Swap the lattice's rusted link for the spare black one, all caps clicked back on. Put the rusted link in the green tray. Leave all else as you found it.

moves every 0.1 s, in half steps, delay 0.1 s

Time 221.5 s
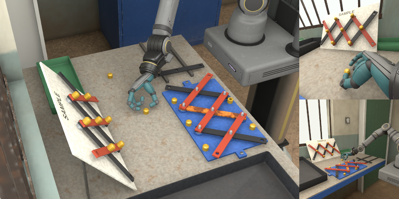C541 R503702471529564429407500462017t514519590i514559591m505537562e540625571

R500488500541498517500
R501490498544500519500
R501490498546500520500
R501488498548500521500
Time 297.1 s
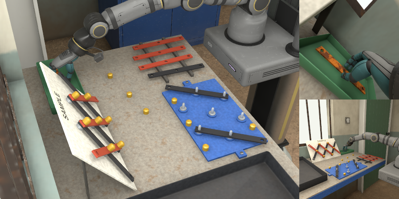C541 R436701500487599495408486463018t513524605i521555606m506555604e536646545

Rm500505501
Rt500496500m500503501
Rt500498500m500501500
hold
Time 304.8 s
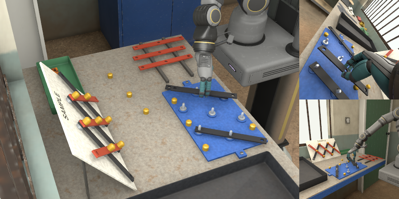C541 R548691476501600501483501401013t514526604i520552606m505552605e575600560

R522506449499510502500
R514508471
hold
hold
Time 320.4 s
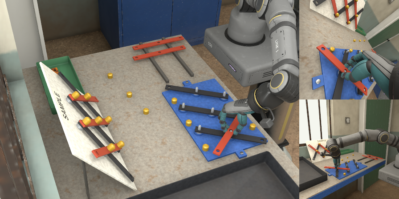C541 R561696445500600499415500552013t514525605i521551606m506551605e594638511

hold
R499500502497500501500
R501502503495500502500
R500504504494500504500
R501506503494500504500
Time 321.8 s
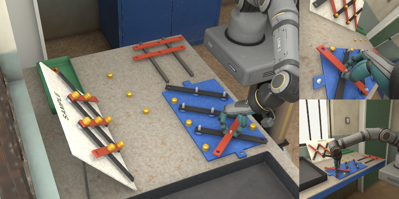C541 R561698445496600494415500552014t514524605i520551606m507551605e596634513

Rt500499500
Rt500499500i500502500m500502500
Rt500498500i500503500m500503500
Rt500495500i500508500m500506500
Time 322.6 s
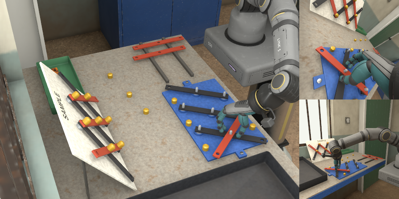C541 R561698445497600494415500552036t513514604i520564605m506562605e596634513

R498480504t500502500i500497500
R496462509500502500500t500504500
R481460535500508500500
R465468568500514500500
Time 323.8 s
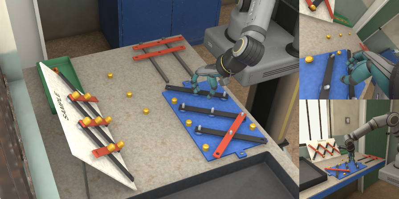C541 R543692484497600496430501571032t513517604i520561605m506562605e591609533

R428500645503526499500
R431500644503526499500
R431500644503526499500
R431500644504526497500
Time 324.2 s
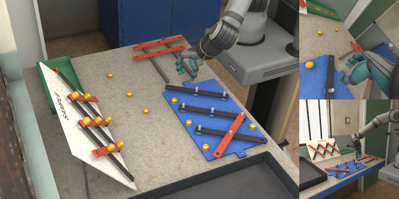C541 R532692506498600497440501580032t513517604i520561605m506562605e588603543

R431500644502524496500
R429500643502524496500
R429500643502524496500
R433502639503524499500
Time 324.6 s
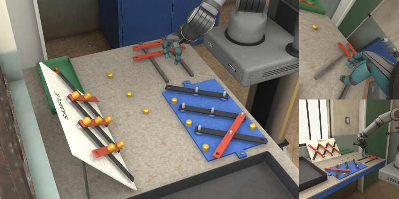C541 R522692527499600498451501587032t513517604i520561605m506562605e585600550

R445520615503522499500e481502502
R458538587503518499500
R475552552
R487550527
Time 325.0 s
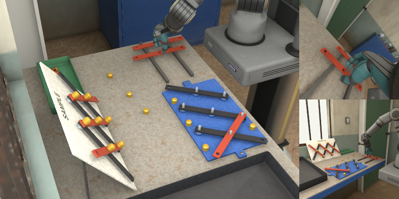C541 R515697543500600499460501592032t513517604i520561605m506562605e582601549

R495536511
R498520504500502500500
hold
hold
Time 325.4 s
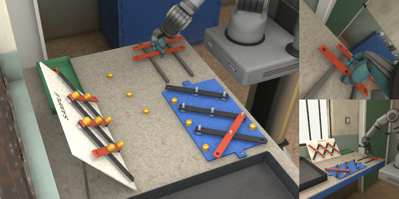C541 R514701544500600500461500592032t513517604i520561605m506562605e580603546

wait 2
R500498500t500503500i500497500m500495500
R502498501
Rt500503500i500497500m500495500
R502498501t500503500i500497500m500495500
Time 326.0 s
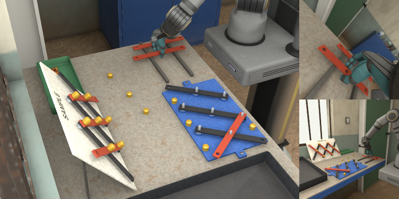C541 R514701544500600500462500592027t513519604i520559605m506558605e581603546

Rt500503500i500497500m500495500
Rt500503500i500497500m500495500
Rt500503501i500497501m500495500
Rt500503501i500497501m500501500
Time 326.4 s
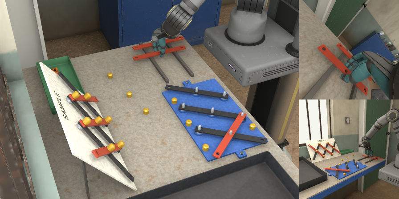C541 R515701544500600500462500592019t513522604i520556605m506553605e581603546

Rt500499500i500496500m500501500
Ri500494500
Ri500494500
Rt500508499i500498499m500497499
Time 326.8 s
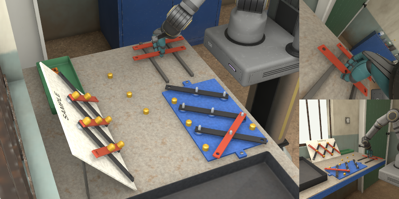C541 R515701544500600500462500592018t513521605i520551606m506553606e581603546

Rt501517496i499496497m499493497
Rt502524492i498492496m499490495
Rt502522492i498490496m499490496
Ri498489496
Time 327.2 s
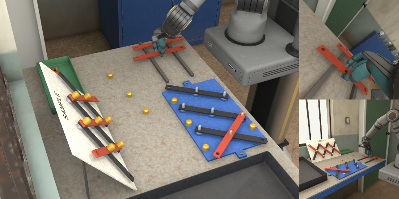C541 R515701544500600500462500592013t513525604i520552605m505552605e581603546

Rt503520493
hold
hold
hold
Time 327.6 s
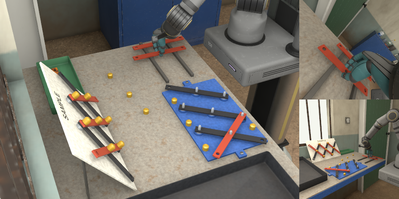C541 R515701544500600500462500592013t513525604i519552605m505551605e581603546

Ri499489496
hold
hold
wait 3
R499482502
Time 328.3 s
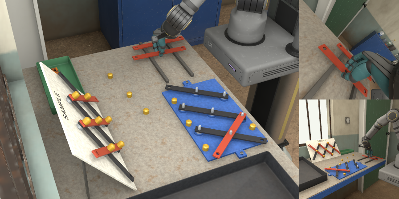C541 R515701544500600500462500592013t514525604i520552605m505551605e581603546

R501464498500498500500
R508446484500492500500
R517438464502486501500
R534450430500478500500
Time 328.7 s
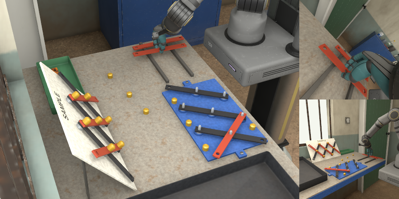C541 R516695542500600500459500591013t514525604i520552605m505551605e583600551

R548468399500474500500
R560486376500470500500
R566496363500468500500
R569498360500468500500
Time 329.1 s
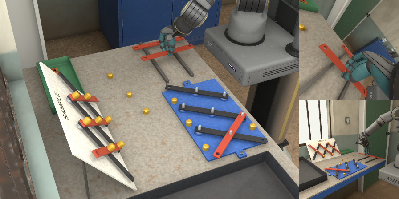C541 R523691526500600500446500584013t514525604i520552605m505551605e586600550

R569500360500468500500
R569500360500468500500
R569500360498466499500
R570500358498466499500
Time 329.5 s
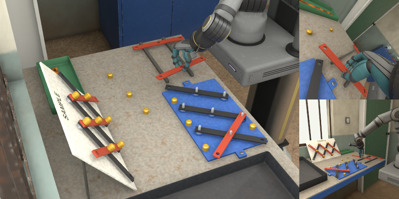C541 R534691504499600501433499574013t514525604i520552605m505551605e589603543

R569500360498466499500
R568500364498468499500
R565498369500470500500
R558498384498474499500
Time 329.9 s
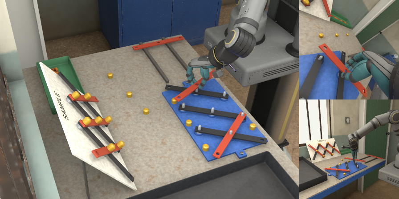C541 R544691483499600500421499562013t514525604i520552605m505551605e592608534

R550500400500478500500
R538504425498484499500
R528508447
R515508469
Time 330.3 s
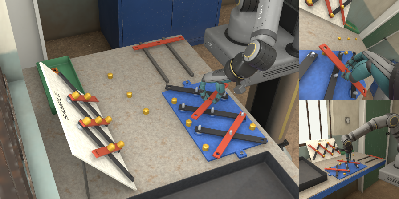C541 R551692469499600500415499553013t514525604i520552605m505551605e594614527

hold
hold
hold
hold
hold
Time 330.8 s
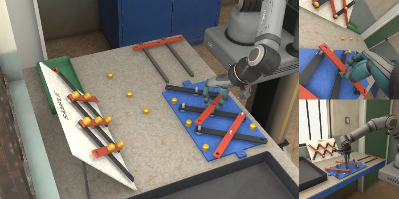C541 R552693467500600500415500553013t514525604i520552605m505551605e594615526

hold
R496498503
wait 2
R496504503504496497500
R496510503506492496500
R496512503
hold
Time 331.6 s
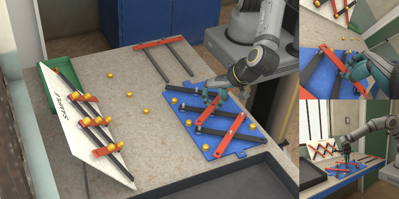C541 R551694468501600502414500551013t514525604i520552605m505551605e593615526

R497506501
R499506502
R499508502
R499508502
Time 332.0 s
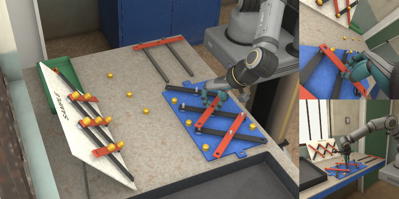C541 R551695468501600503413500550013t514525604i520552605m505551605e593616525

hold
hold
hold
hold
R499502502
